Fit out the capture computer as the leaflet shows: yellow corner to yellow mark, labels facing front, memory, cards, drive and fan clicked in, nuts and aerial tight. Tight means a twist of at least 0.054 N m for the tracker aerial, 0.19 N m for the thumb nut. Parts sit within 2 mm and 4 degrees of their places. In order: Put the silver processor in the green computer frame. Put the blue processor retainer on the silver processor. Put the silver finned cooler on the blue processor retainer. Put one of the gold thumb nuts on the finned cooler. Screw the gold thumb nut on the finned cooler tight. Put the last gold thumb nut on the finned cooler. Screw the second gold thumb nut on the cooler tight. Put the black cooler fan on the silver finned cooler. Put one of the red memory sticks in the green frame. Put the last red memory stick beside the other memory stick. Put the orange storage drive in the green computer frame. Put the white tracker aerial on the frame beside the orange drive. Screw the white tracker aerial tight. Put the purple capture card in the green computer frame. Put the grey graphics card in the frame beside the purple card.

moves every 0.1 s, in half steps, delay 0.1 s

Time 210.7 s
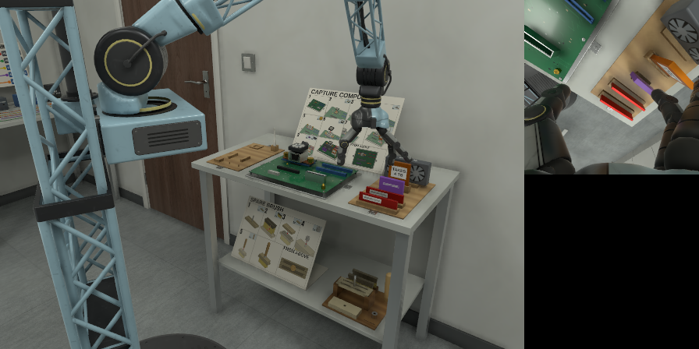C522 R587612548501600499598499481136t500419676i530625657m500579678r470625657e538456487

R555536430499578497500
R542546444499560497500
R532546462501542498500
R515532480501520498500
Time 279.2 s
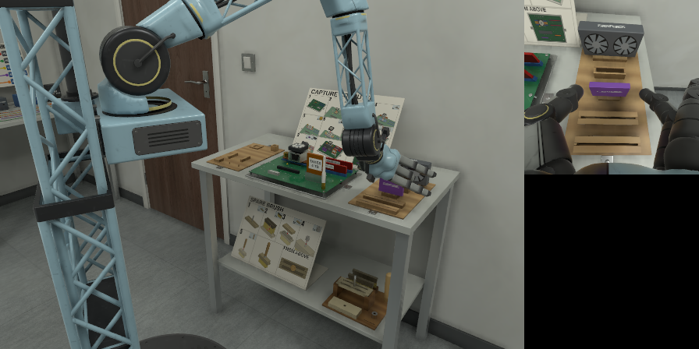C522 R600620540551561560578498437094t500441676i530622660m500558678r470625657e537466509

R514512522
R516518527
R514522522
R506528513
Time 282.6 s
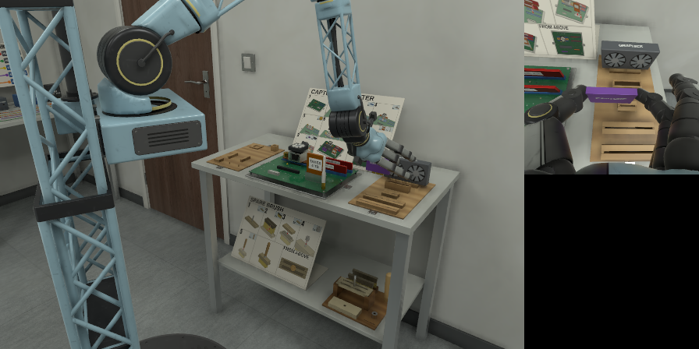C522 R589608555551563559577497436073t500451676i530597675m500547678r470606672e523451520

R395454562497500501500e422444546
R391460561497500501500e416450550
R386464559e414456549
R382470556498500499500
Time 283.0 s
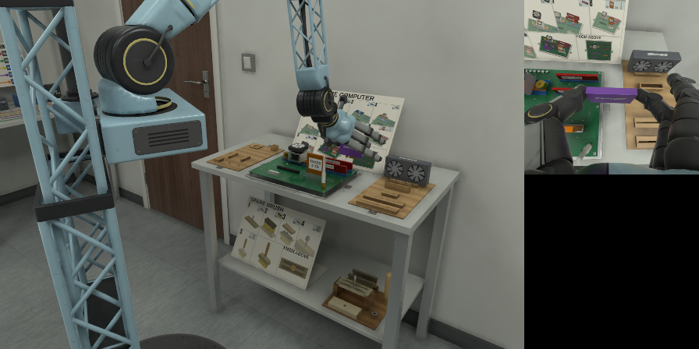C522 R567599568551564557577496436073t500451676i530595676m500547678r470606672e506441530

R382476549
R379484546
R378494544503498499500
R377504541e435504556
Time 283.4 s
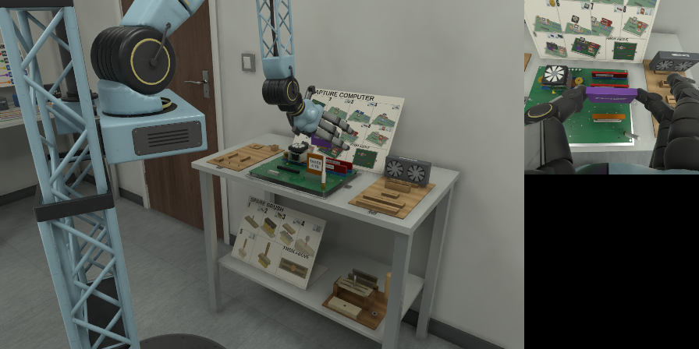C522 R544595578551564557577495436073t500451676i530595676m500547678r470606672e491436538

R378520537504498499500e442522567
R382536532e449542576
R394560526504498499500e468568584
R415582522504498499500e484596592
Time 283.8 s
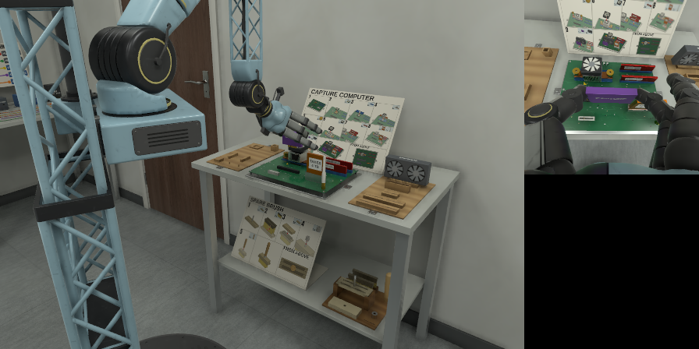C522 R519600586551562559577497437073t500451676i530595676m500547678r470606672e481443553

R438594515e501610585
R466590508502500501500e511604567
R485566501e511578542
R496534499
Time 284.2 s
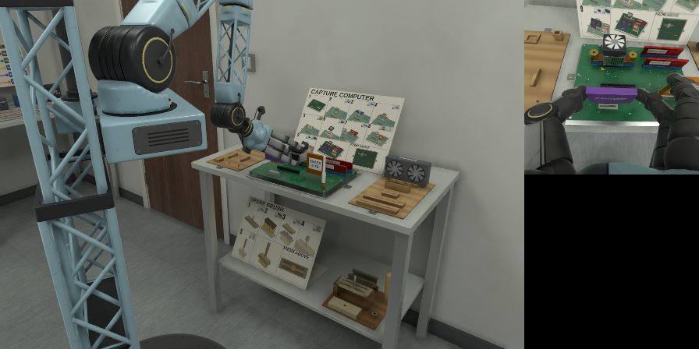C522 R508618589551561560578498437073t500451676i530595676m500547678r470606672e482463567

hold
hold
hold
hold
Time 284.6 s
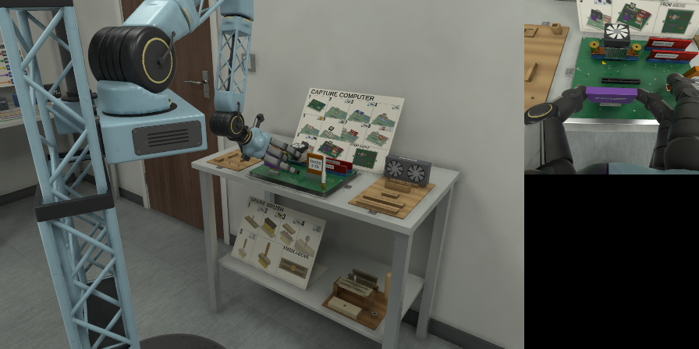C522 R508620589551561561578498437073t500451676i530595676m500547678r470606672e482464568

R501510498
R501520498
R501518498
hold
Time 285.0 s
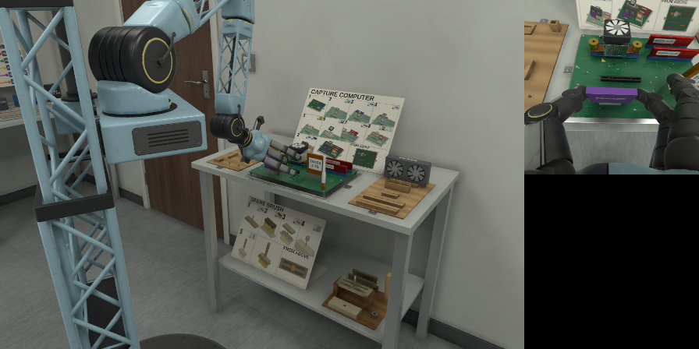C522 R508623589551561561578498437073t500451675i530595676m500547678r470606672e483467569

hold
R500508500
R500514500
R500518500
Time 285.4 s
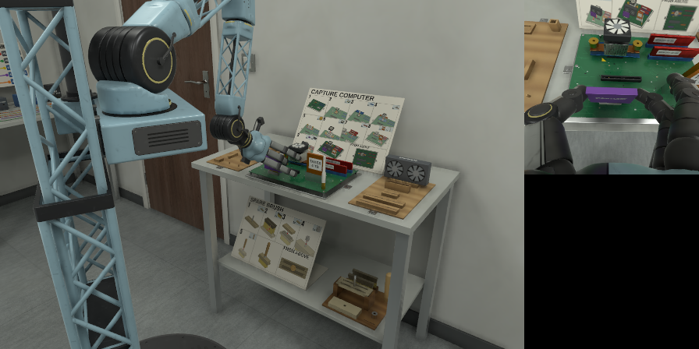C522 R508623588551561561578498437073t500451675i530595676m500547678r470606672e484468569

R500520500499500502500
R500516500
hold
hold
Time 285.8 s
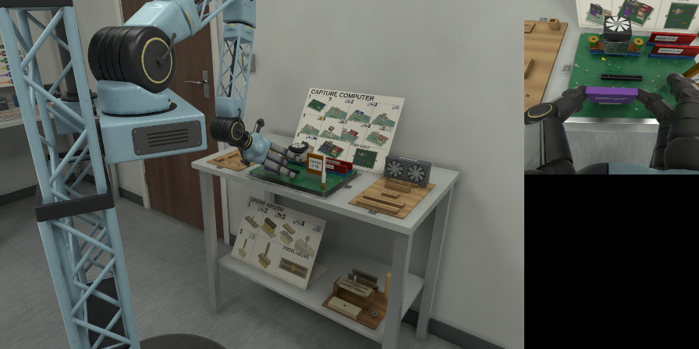C522 R508624589551561561578498437073t500451675i530595676m500547677r470606672e485469569

R500504500
R500496500
R500494500
hold
hold
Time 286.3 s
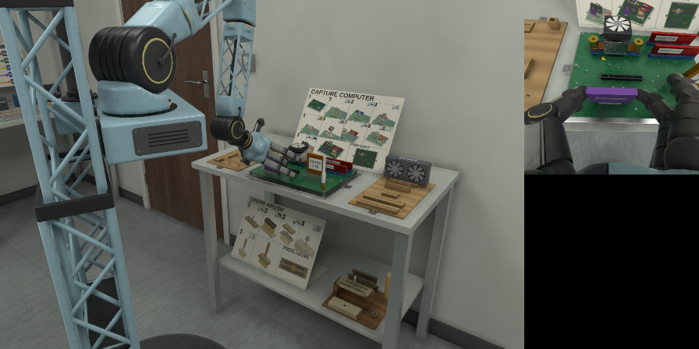C522 R508624589550562561578498437073t500451675i530595676m500547678r470606672e484468569

Rt500524496m500463491
Rt500508499m500487498
Rt500499500m500500501
Rm500501500
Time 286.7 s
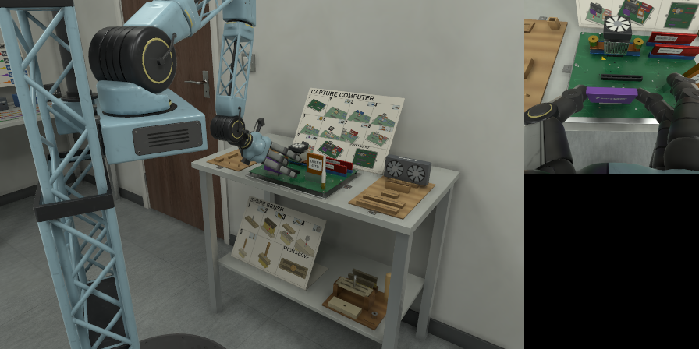C522 R508624589550562561578498437074t500451676i530595676m500548678r470606672e484468569

Rt500499500
hold
Rt500497500i500502499m500501500r500501499
Rt500493500i500511495m500506500r500507495
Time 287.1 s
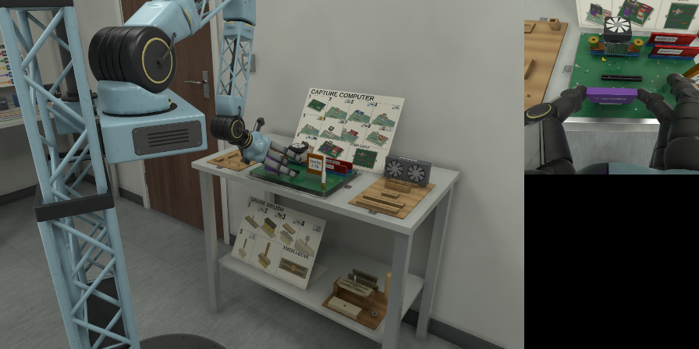C522 R508623589550561561578498437079t500448676i530595676m500550678r470605672e484468569

Rt500491500i500516491m500508500r500511492
Rt500494500i500517490m500506500r500512491
Rt500497500i500516489m500502500r500512491
Ri500512492r500509492
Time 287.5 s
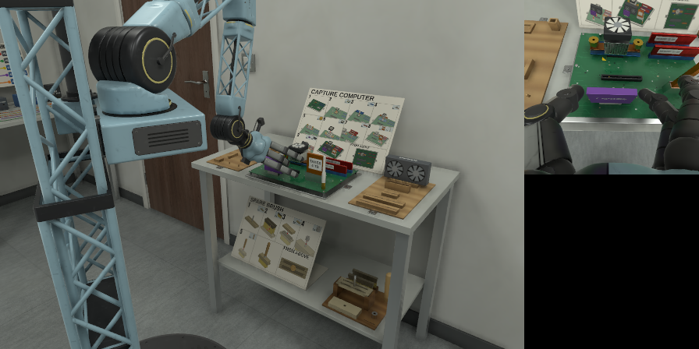C522 R508623589550561561578498437092t500441676i530613666m500557678r470618663e484468569

Ri500509493r500507494
Ri500507495
hold
Rr500505496
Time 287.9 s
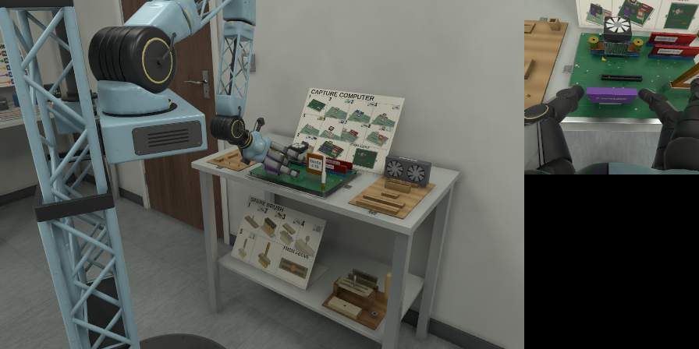C522 R508623589550561561578498437092t500441676i530624658m500557678r470621660e484468569

Ri500501499
Rr500503497
hold
hold
Rt500498501i500499501m500501500r500498501
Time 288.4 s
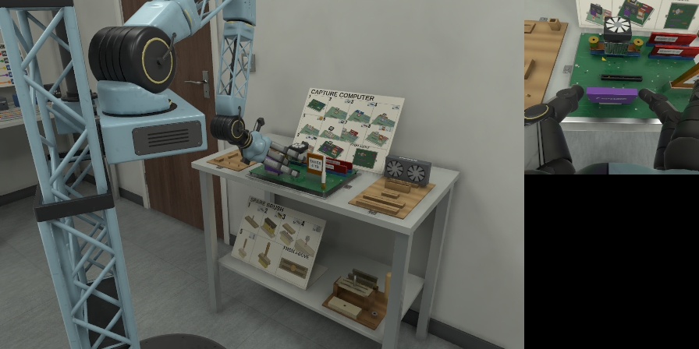C522 R508623589550561561578498437092t500441676i530625657m500557678r470624657e484468569

Rt500490503i500491508m500510502r500490508
Rt500478503i500479515m500520502r500479515
Rt500474501i500474517m500529500r500473517
Rt500477499i500478513m500520499r500474515
Ri500483508m500513498
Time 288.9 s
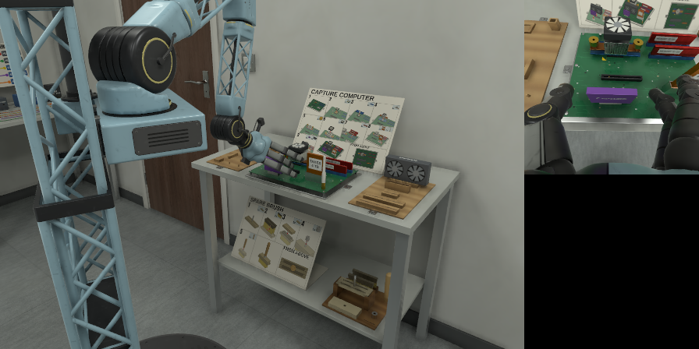C522 R508623589550561561578498437143t500417678i530601674m500583680r470599674e484468569

Rt500491498m500507498
Rm500505499
hold
R503482499t500502499i500496500m500496500r500496500e489482496
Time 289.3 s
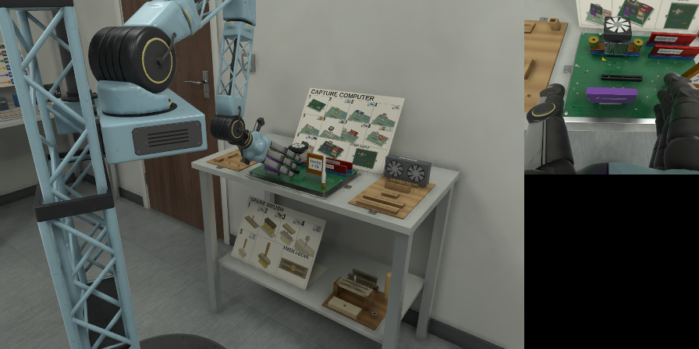C522 R508623589550561561578498437152t500408676i530591678m500590678r470591678e484468569

R503448499t500506499i500493500m500491500r500493500
R513420498495498496500t500509500i500490500m500489500r500490500
R529412495484496491500t500510499i500490500m500489499r500490499
R547414497477492488500t500510500i500489500m500490500r500489500
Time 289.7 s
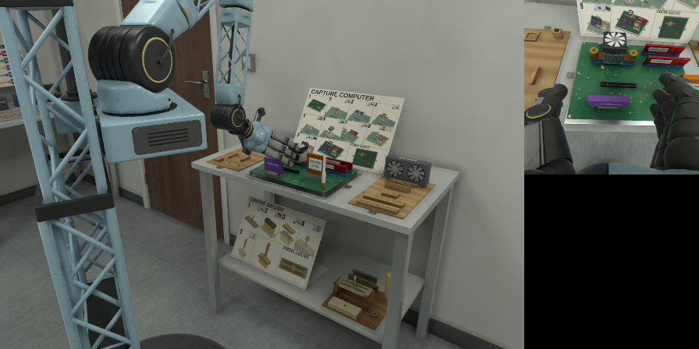C522 R510613588551562560578496438141t500415676i530582678m500580678r470582679e482458564

R571422494465486484500t500509500i500489500m500489500r500489500e446390434
R600430491452482480500t500507500i500489500m500489500r500489500
R620446489442476477500t500506500i500489500m500489500r500489500
R628460490439472480500t500506500i500489500m500489500r500489500
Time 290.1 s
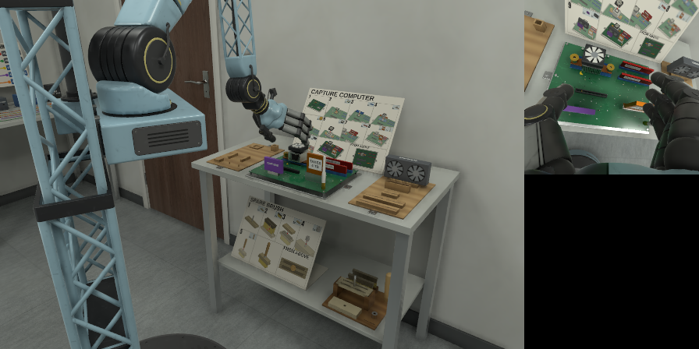C522 R529597586554571546583467455116t500426676i530567678m500565678r470567678e470434550

R635476486437470485500t500507499i500488500m500489500r500489500
R637486487438468490500t500508499i500488500m500488500r500488500
R637494487441466493500t500509499i500488500m500488500r500488500
R637502487444464496500t500510500i500488500m500488500r500488500
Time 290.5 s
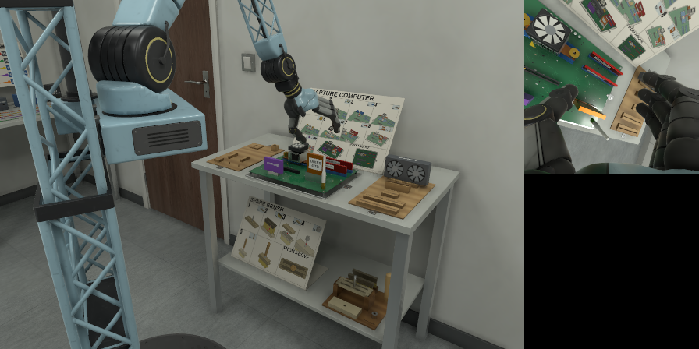C522 R556593583551582526585449493095t500434676i530553678m500552678r470553678e471433549

R630508489451466501500t500510500i500488500m500488500r500488500
R620510487458468505500t500511500i500488500m500488500r500488500
R612512487463468509500t500511500i500488500m500489500r500488500
R610514486465466509500t500510500i500495500m500495500r500495500e599538470
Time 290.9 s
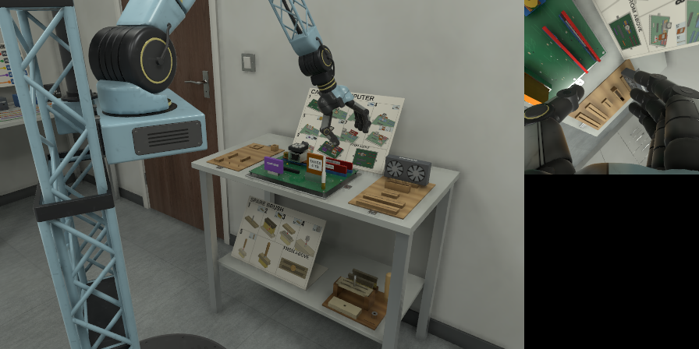C522 R580595580545589510584455529070t500445676i530540678m500538678r470540678e488440546

R609518488468466513500t500511500i500495500m500496500r500495500e594550477
R608524492470464515500t500511500e593560480
R614526485471464518500t500512500e602570471
R617530484475462519500t500503500i500497500m500498500r500497500e609582463
